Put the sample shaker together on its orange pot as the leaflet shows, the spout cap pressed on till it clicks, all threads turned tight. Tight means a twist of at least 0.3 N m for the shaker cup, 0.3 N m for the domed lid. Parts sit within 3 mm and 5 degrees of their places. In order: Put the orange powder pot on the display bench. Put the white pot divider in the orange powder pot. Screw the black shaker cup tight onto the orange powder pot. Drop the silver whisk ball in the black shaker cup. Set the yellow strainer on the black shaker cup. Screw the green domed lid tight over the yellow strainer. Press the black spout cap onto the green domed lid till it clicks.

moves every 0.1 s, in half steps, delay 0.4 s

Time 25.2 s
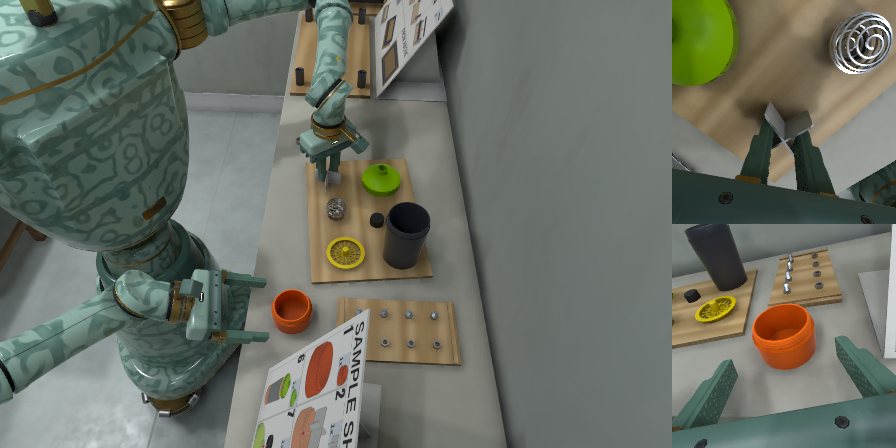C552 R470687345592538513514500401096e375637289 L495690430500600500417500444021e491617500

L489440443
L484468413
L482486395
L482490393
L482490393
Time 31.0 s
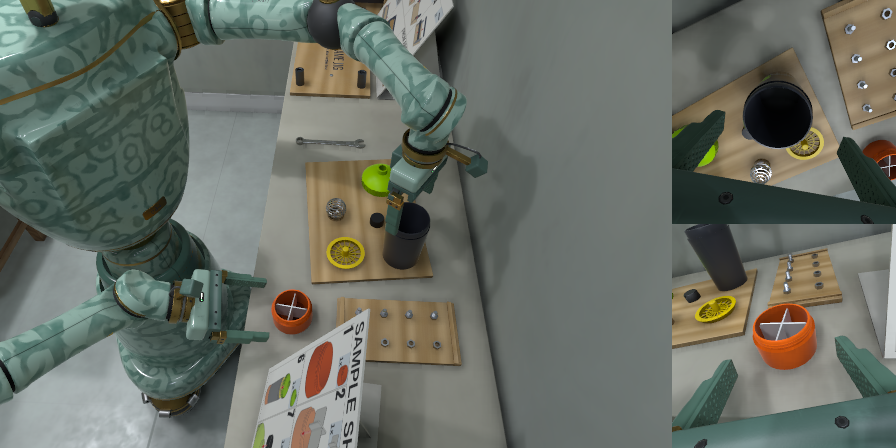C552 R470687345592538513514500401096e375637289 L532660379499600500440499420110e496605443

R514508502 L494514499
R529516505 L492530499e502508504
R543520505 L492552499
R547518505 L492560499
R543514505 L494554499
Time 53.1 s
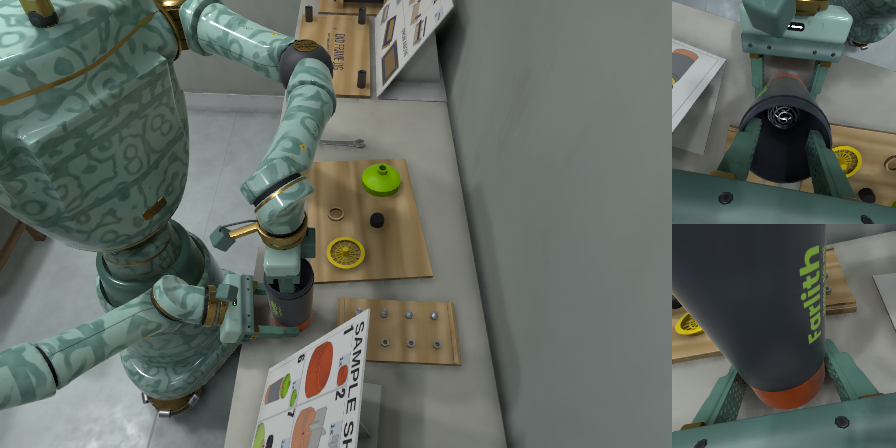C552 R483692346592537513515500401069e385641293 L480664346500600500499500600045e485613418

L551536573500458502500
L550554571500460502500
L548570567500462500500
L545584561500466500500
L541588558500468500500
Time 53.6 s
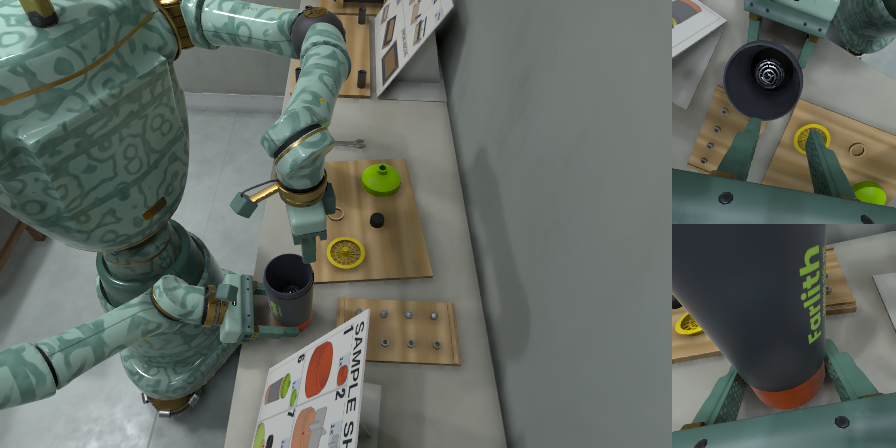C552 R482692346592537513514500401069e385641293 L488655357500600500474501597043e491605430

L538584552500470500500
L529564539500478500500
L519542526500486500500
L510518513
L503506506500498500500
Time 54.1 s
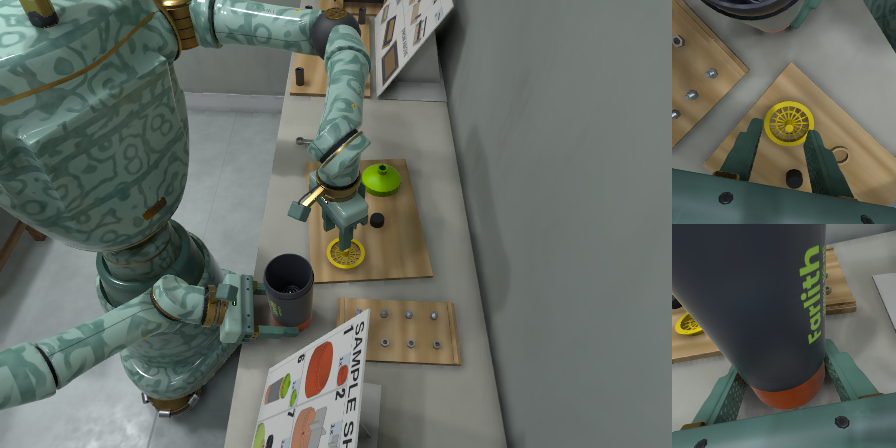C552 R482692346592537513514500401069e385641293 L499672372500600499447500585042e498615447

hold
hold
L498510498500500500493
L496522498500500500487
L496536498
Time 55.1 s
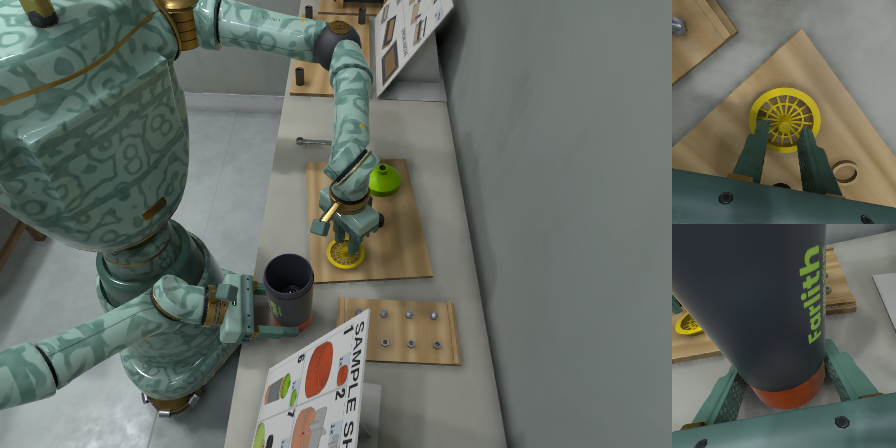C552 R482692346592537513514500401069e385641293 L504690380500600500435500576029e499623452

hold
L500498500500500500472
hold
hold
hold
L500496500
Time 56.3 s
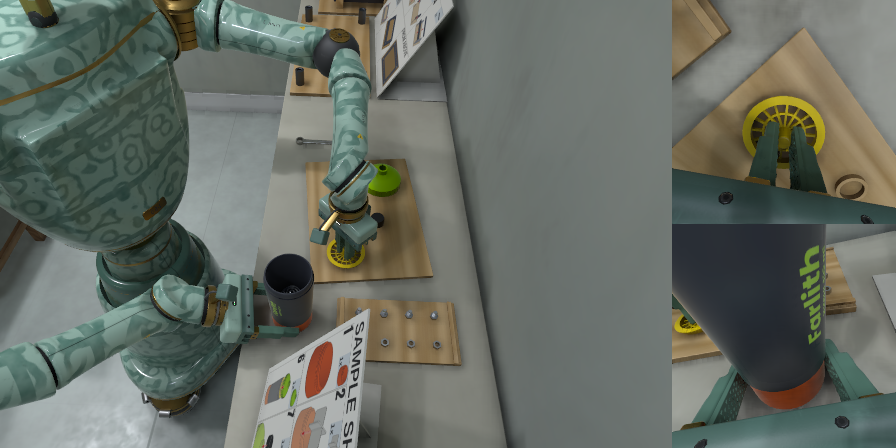C552 R482692346592537513514500401069e385641293 L504693380500600500434500575012e498626452

L469404457502472500500
L459414444502468502500
L454428435500464502500
L452442431498460500500
L452460431500460500500
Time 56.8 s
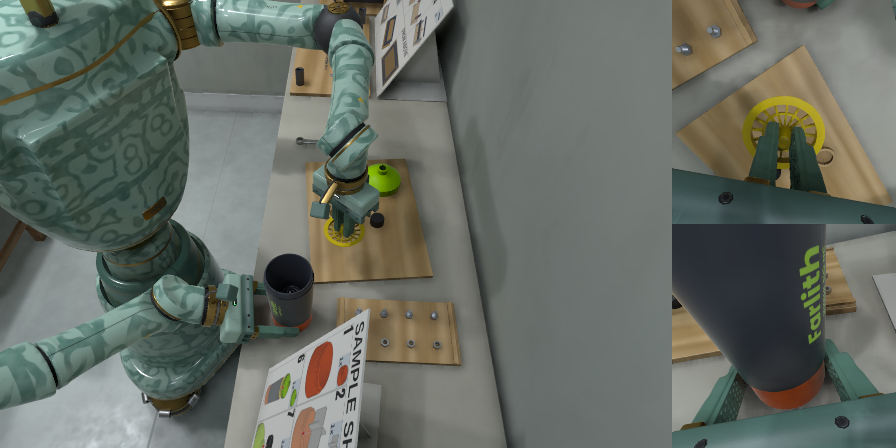C552 R483692346592537513514500401069e385641293 L502671377500600499424501565012e499612450

L450474431500462500500
L452490431498462500500
L454498433498462498500
L462502446498470500500
L474504463498480500500
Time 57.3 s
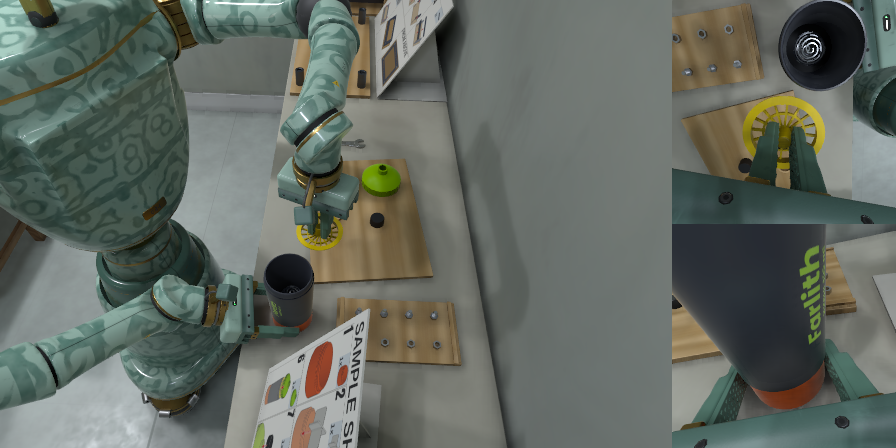C552 R483692346592537513514500401069e385641293 L491654361500600500407500537012e492598433

L488502483498490500500
L495500494
hold
hold
L502510504
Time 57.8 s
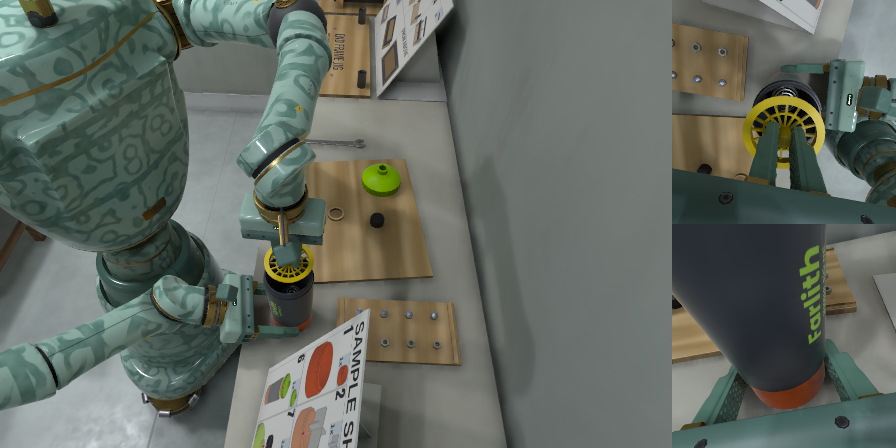C552 R483692346592537514515500401069e385641293 L480653346500600500400500509012e482595419

L502522504
L502526504
L500524502
L500520502
L498516502500500500516
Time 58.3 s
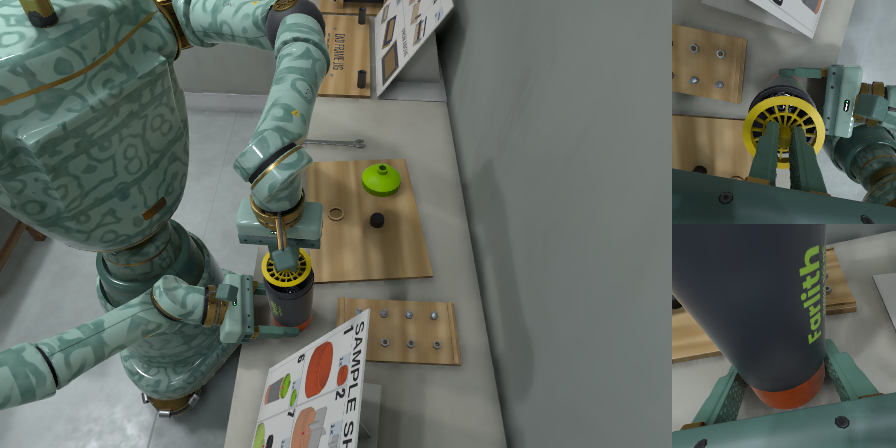C552 R483692346592537513515500401069e385641293 L480655345500600500400500508012e482596418

L498510500
L500504500
hold
hold
hold
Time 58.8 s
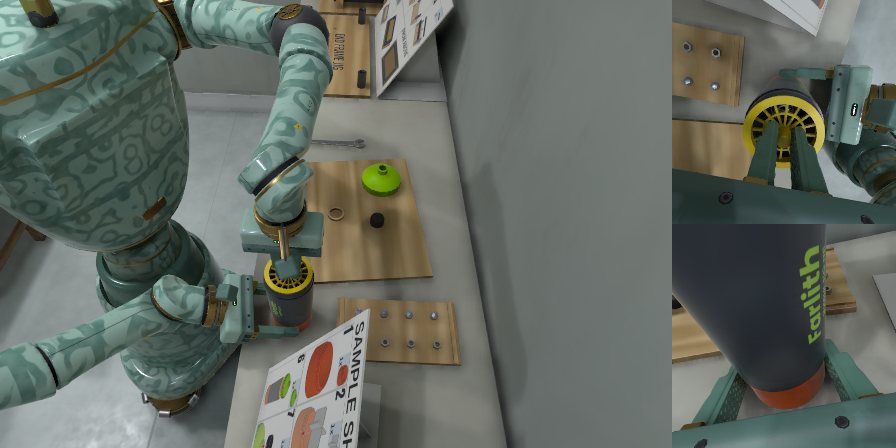C552 R483692346592537513515500401069e385641293 L480660346500600500400500508027e483599419

L498474500
L500454504500498500506
L511454523500488500500
L524472548500476500511
L539498572500468500500
L546518587500464500509
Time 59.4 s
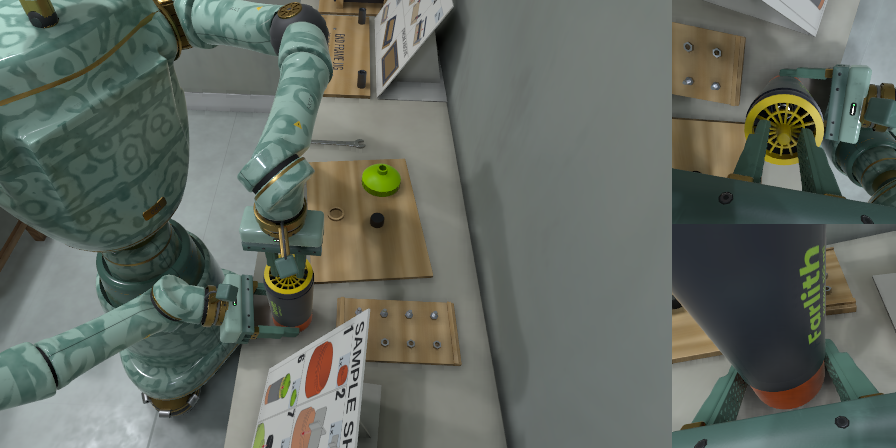C552 R483692346592537513515500401069e385641293 L480657346500600500400500508028e483599419

L549528593500462500500
L547530593500462502509
L547530593500462502500
L549530593502462502509
L549528593502464500500
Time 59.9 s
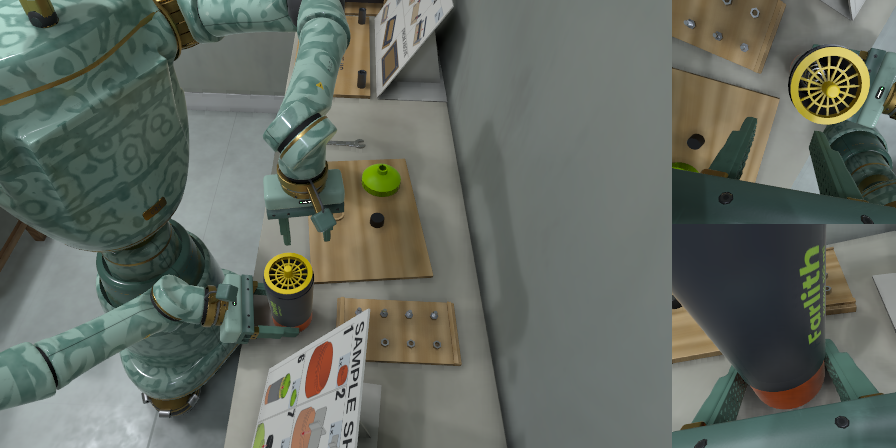C552 R482692346592537513515500401069e385641293 L488655361500600499401500483052e489593432

L547528591500464500510
L547528591500462500500
L549530591500462502509
L549530591500464502500
L547530591502464500509
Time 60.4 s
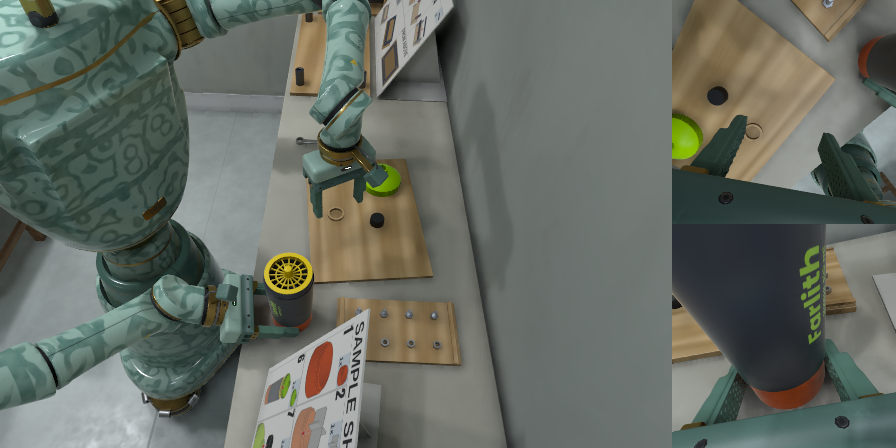C552 R482692346592537513514500401069e385641293 L501663385500600500412500452081e496595455

L547528591502462500500e490510570
L549528591500462500509
L546526587500464500500
L544526583502468500503
L533520561500476500500
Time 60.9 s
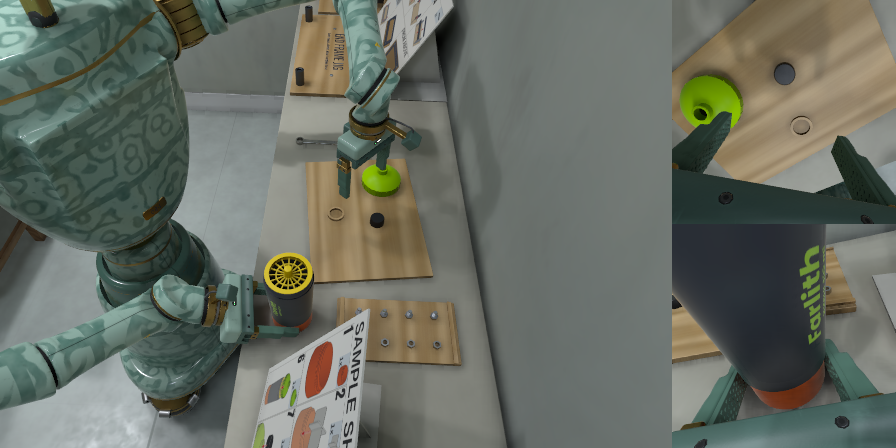C552 R482692346592537513514500401069e385641293 L514671409500600500433500425098e497600477

L521514540500484500500
L510506519
L503500508502496500500
L500498500
hold
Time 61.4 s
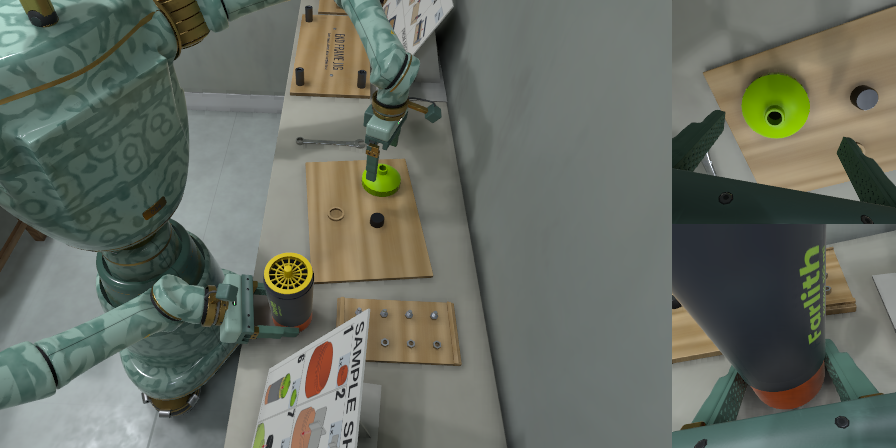C552 R482692346592537513514500401069e385641293 L524677428500600500455499411110e493604492

hold
hold
L500518500
L500540498
L500564498
L500574500
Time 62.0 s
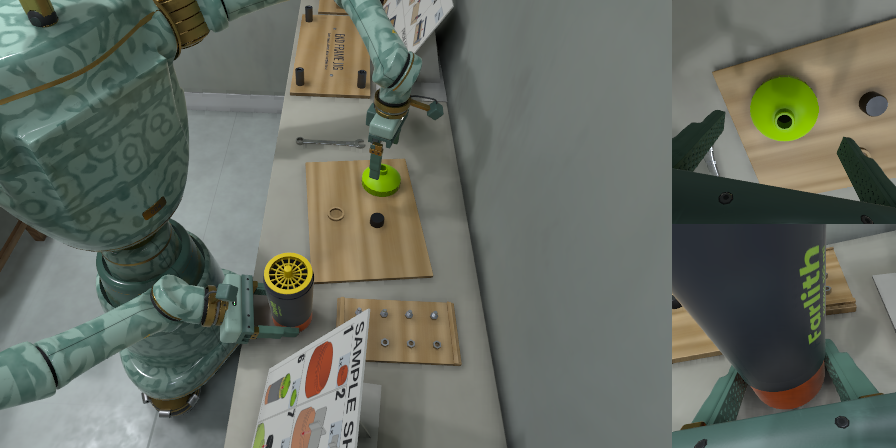C552 R482692346592537513514500401069e385641293 L526677430500600500459500409110e493604493

L500566500
L500546500
L500522500
hold
hold
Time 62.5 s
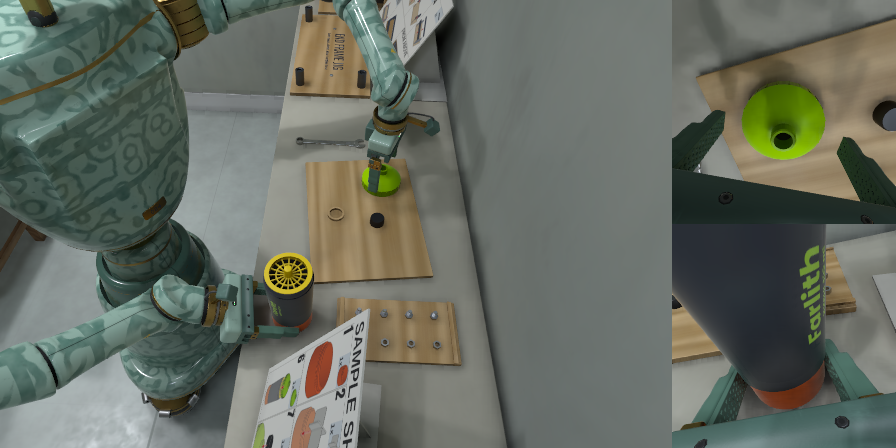C552 R482692346592537513514500401069e385641293 L526689430500600501459500409110e494609491

L498500500500500500460
L498500500500500500460
L500500500500500500460
L500498500500500500490
L500496500500500500490
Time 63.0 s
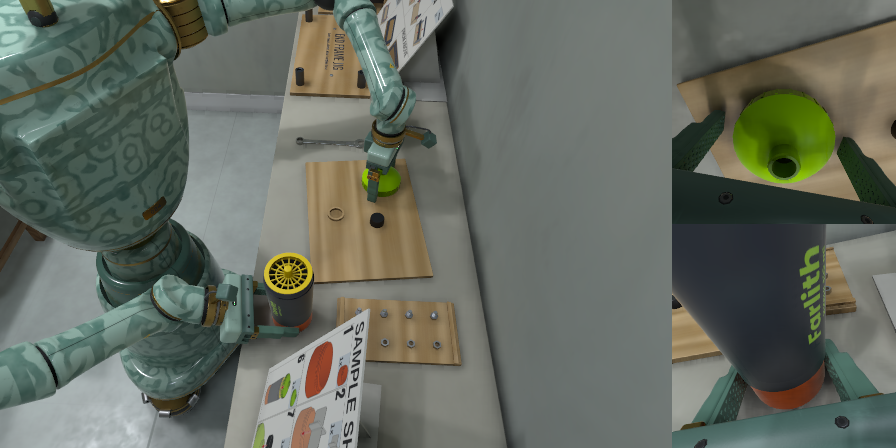C552 R482692346592537513514500401069e385641293 L526695430500600500459500409110e495612490

L498482500500498500490
L498466496500496500500
L487446477500492500500e499468494
L475434455500486500500e503456477
L464436432500482500500
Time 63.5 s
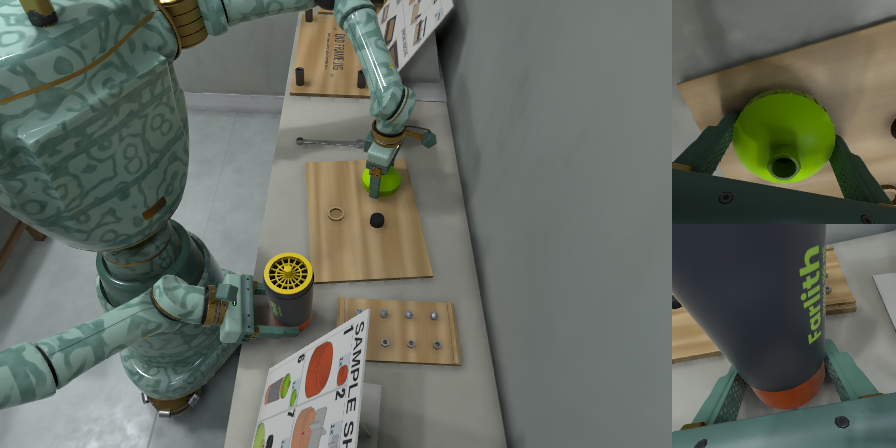C552 R482692346592537513514500401069e385641293 L526695430500600500459500409087e495612490

L456446418500480500500
L454450413500480500500
L454450413500480500500
L454450413500480502500
L454452413500480502500
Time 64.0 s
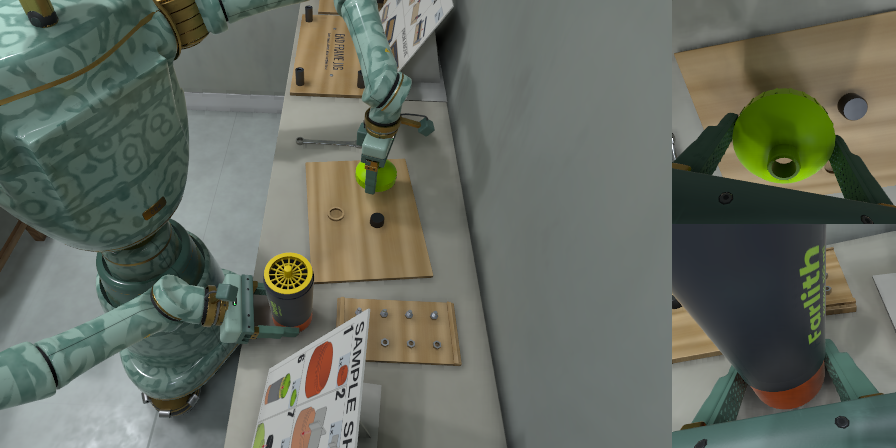C552 R483692346592537513514500401069e385641293 L520681420500600500470500405087e495604487

L453450411498480500500
L453450411498480500500
L454450413500480500500
L454452413500478500500
L454452413498478500500
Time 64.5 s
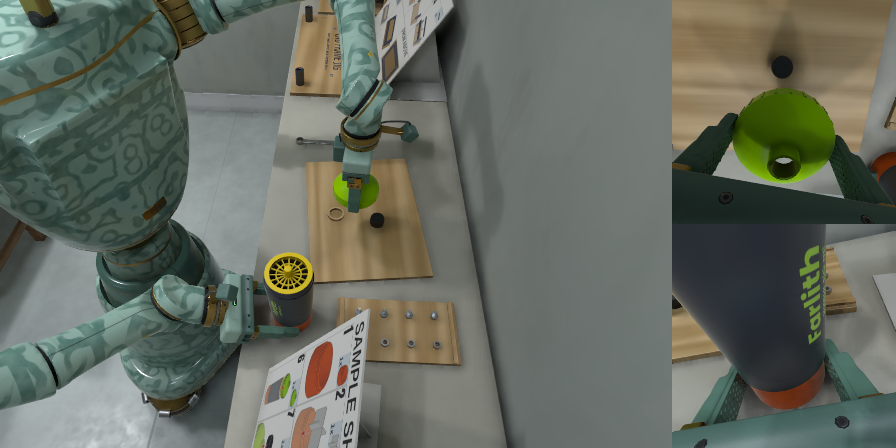C552 R483692346592537513515500401069e385641293 L508668397500600501488501401087e497594468

L454452413498480500500
L453458409500480500500
L451468407500480498500e464498412
L451486407498478498500
L456502413498480500500e465522422
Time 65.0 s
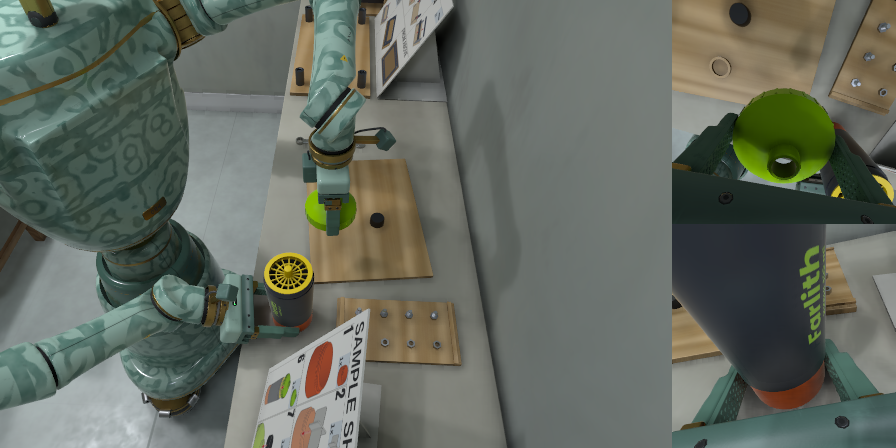C552 R483692346592537513515500401069e385641293 L496656374500600500507500400087e491584447

L466510431498484500500e475530437
L477512456498490498500e485526457
L490508481
hold
hold
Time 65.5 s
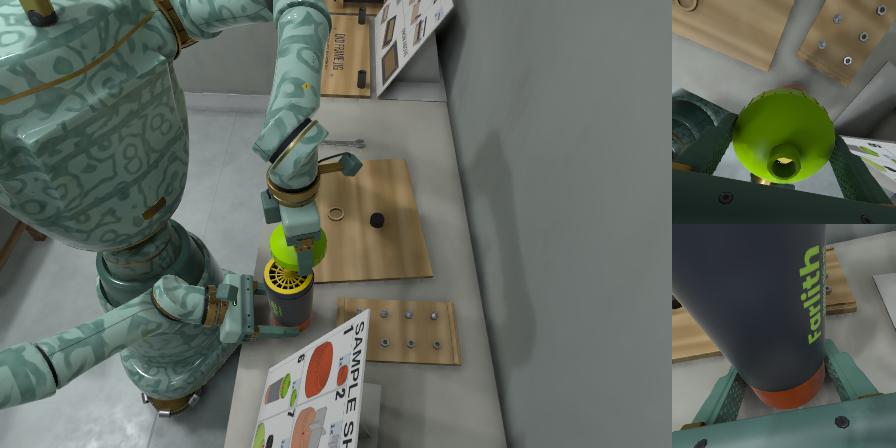C552 R483692346592537513515500401069e385641294 L483651350500600501525501403087e481584424

hold
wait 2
L502500500
hold
hold
L500500502
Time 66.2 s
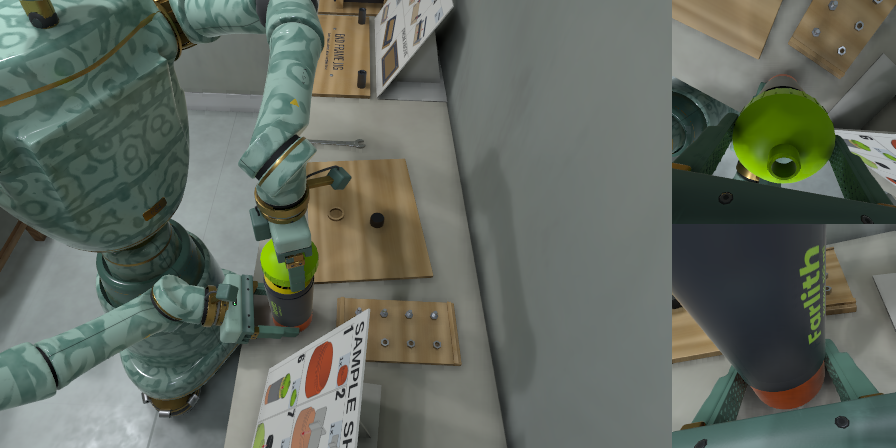C552 R483692346592537513515500401069e385641293 L481652346500600500528500404087e479587419

hold
hold
L496510498
L494520499
L492526499
L494526499
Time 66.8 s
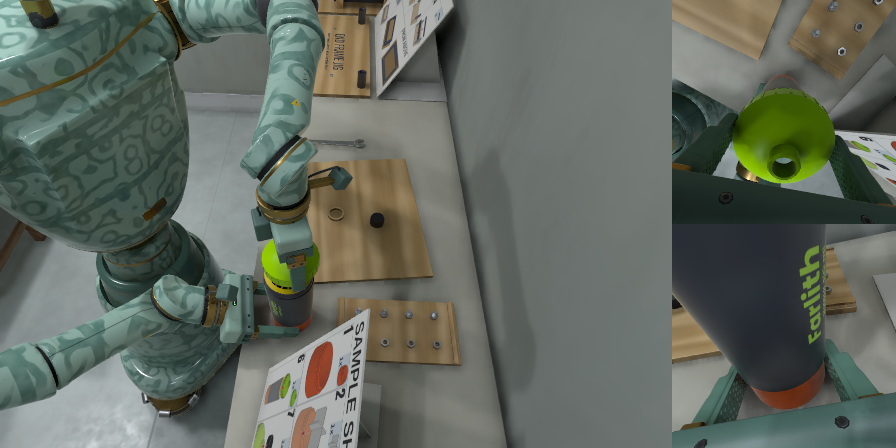C552 R483692346592537513515500401069e385641293 L482653346500600500528500404087e479588419

L496526498
L498522500
L498518500
L500514502500502500500
L500508500500516500500
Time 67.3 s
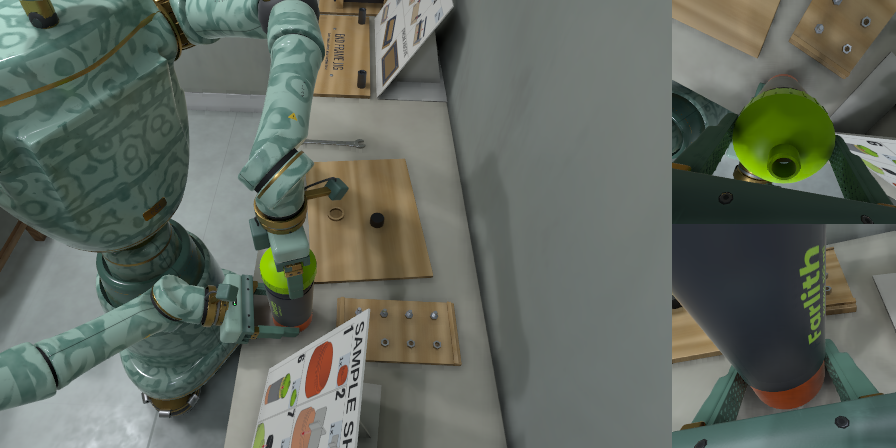C552 R483692346592537513515500401069e385641293 L480658346500600500528500404087e480590418

L500504500500536500500
L500504500500568500500
L500504500500594500500
L500504500500608500500
L502504500502610500500
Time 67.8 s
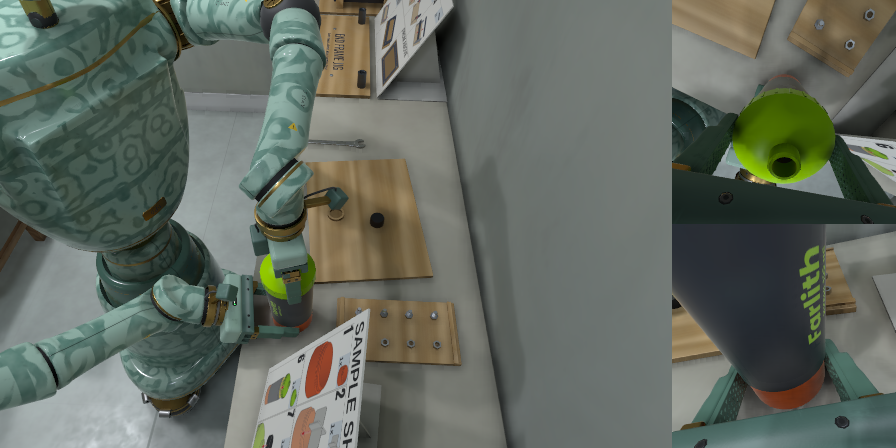C552 R483692346592537513514499401069e385641293 L480661346500600500521500402087e480592418

L502504500502612500500
L502504502502614500500
L502502502502614498500
L502502502502612498500
L502502502502612498500e502526498
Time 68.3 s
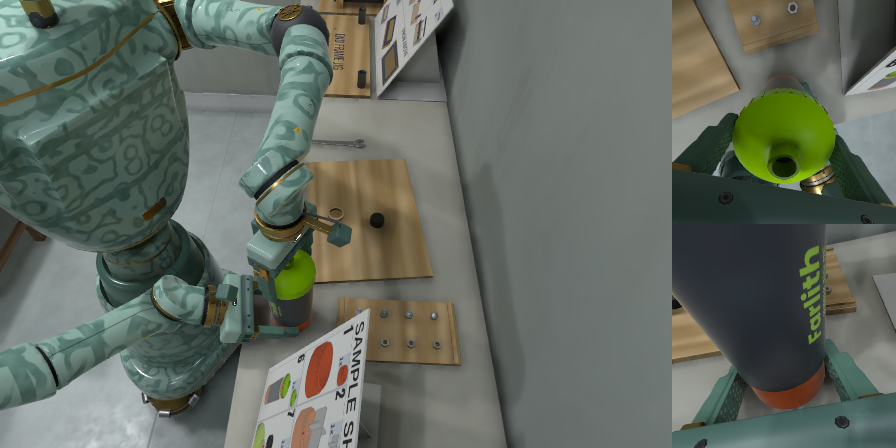C552 R483692346592537513514500401069e385641293 L480662346500600500440500420087e483599419

L502502502502614496500
L504502502502614496500
L504500502502612496500
L504500500502612496500
L504500500499612494500
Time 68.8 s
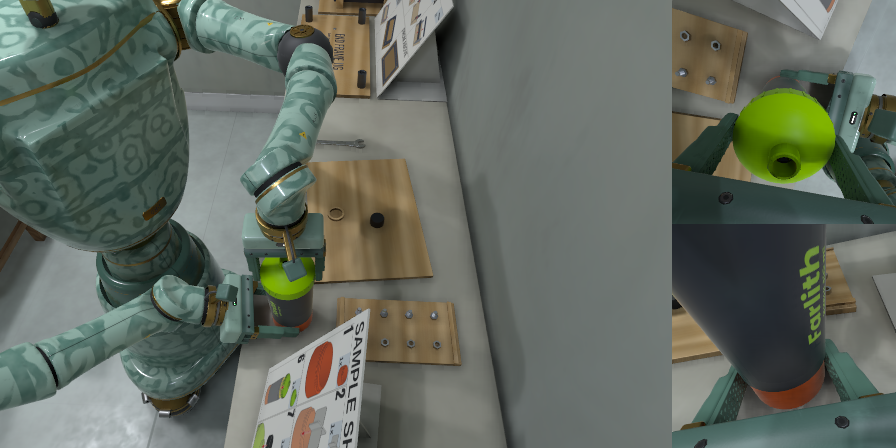C552 R483692346592537513514500401069e385641293 L480662346498600499400498508087e485608419

L504500500498612496500
L504500500498612496500
L504498498498610496500
L502498498498610496500
L502498498498612496500
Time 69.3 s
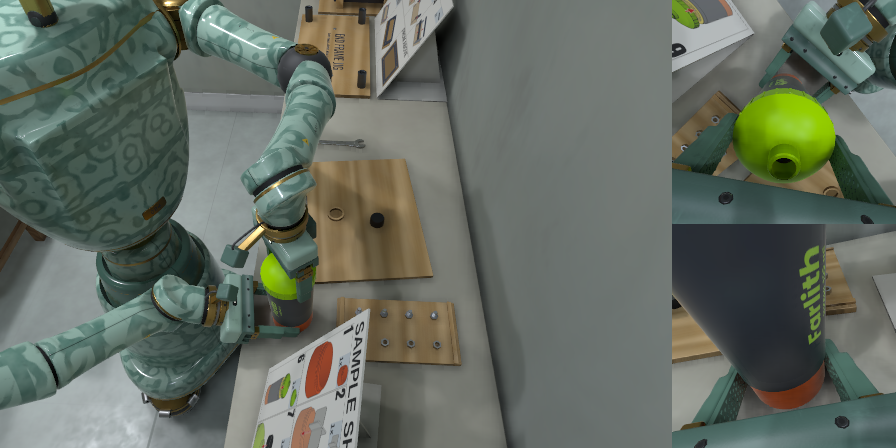C552 R483692346592537513514499401069e385641294 L480662346498600501454499589087e485616418

L502498500498612498500
L502498500500610498500
L502498500500610498500
L502498500502612496500e496510496
L502498500502612496500e498502498
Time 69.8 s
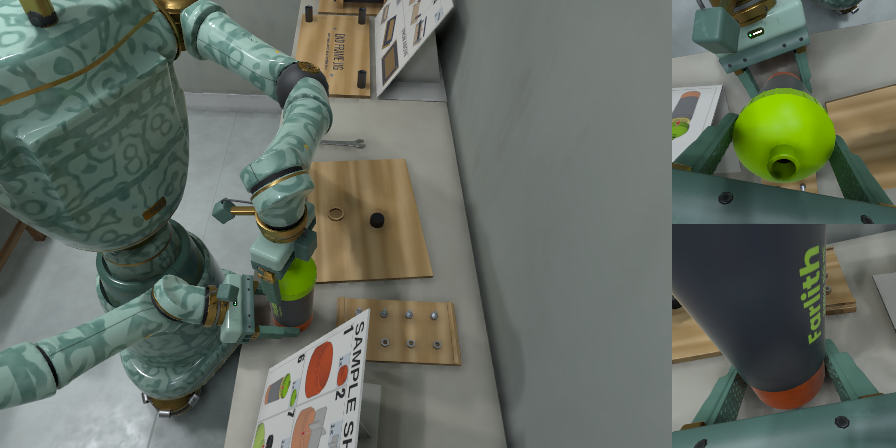C552 R483692346592537513514500401069e385641293 L480662346499600500550500586087e484623416

L502498500502610496500e500496500
L504496500502604496500e500496500
L504496502502582496500
L504496502499556494500e502496500
L502496500499528494500
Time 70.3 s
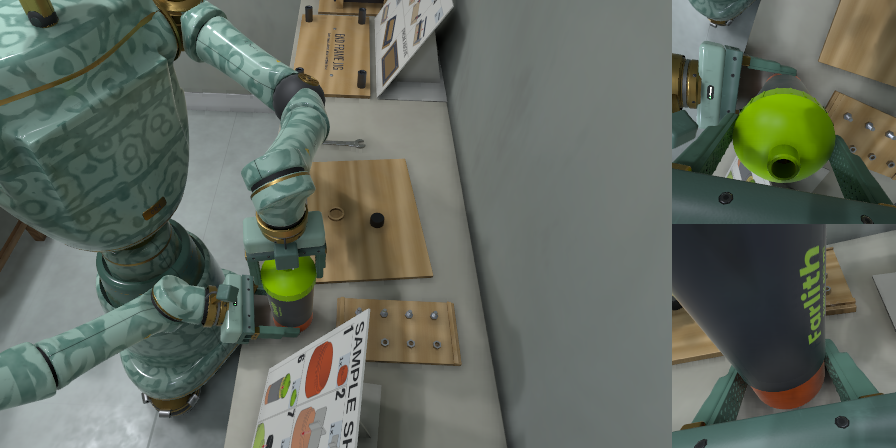C552 R483692346592537513514501401069e385641293 L480662346499600500599501514087e482628415

hold
hold
L504498500
L504498500500500496513
hold
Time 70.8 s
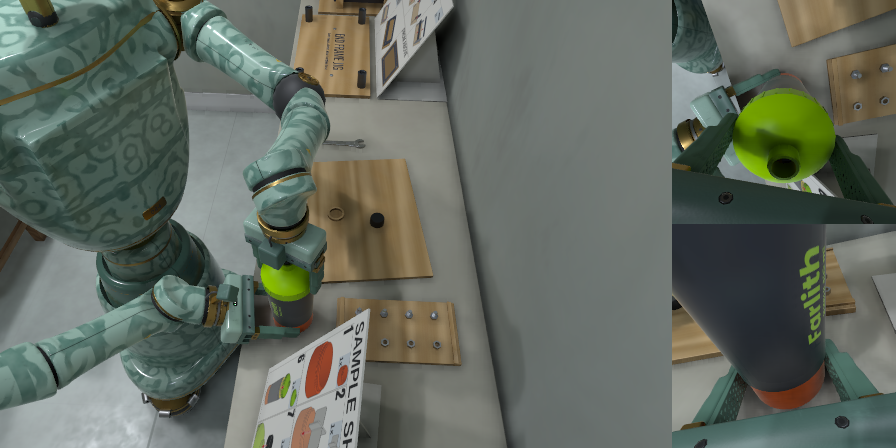C552 R483692346592537513514500401069e385641294 L480663346498600500588502453087e482628415

L500500500
L498500500
L500500500500496498500
L500498500500482498500
L498498500498464500500
L498498502498436500500
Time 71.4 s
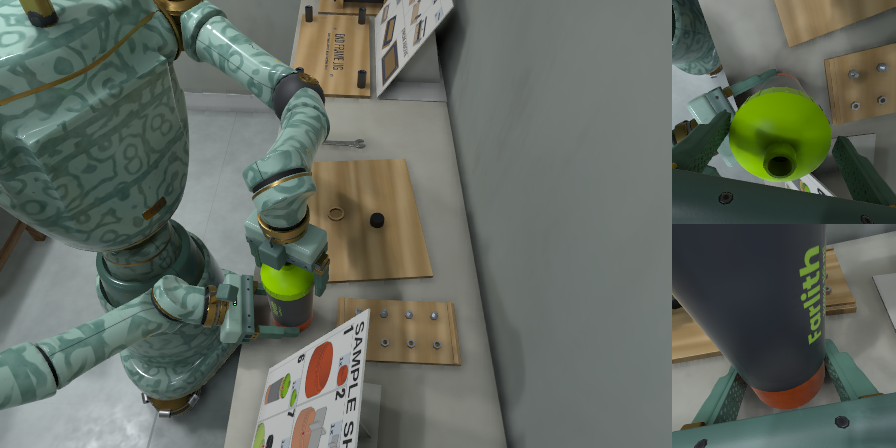C552 R483692346592537513514500401069e385641294 L480663346499600500588501452100e482627415

L500500502498410500500
L500500500500396500500
L498500500498392502500
L498498502498390502500e507476505
L500498502498390500500
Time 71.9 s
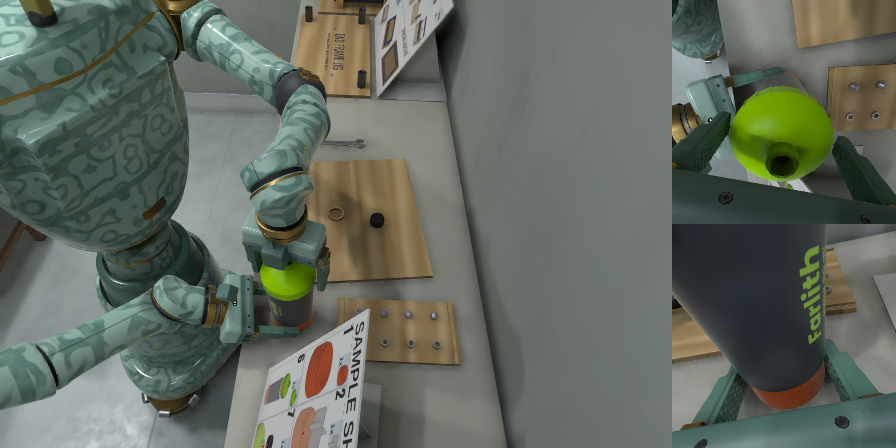C552 R483692346592537513515500401069e385641294 L480662346500600500597500476100e483626416

L500500500498390500500
L498498500498392500500
L498498500498392502500
L500500502500392502500
L500500502500390502500
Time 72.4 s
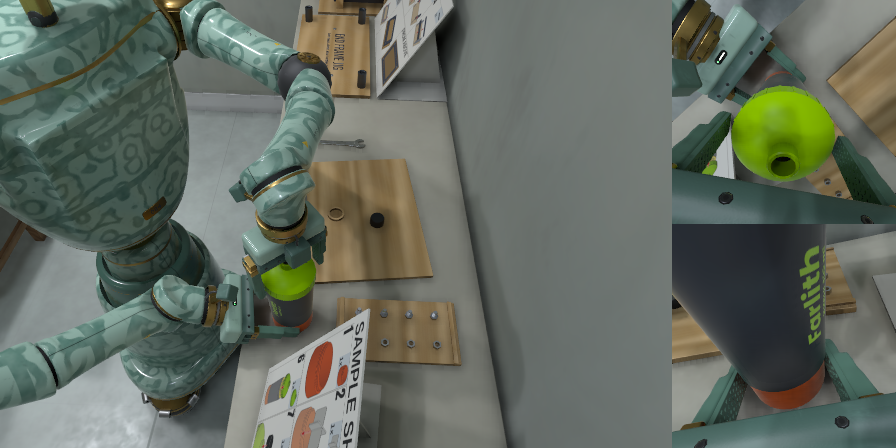C552 R483692346592537513515500401069e385641294 L480663346500600500575500567100e485619418

L500498500500390500500
L498498500498390500500
L498500500498392500500
L498500502500392500500
L500498502500392500500
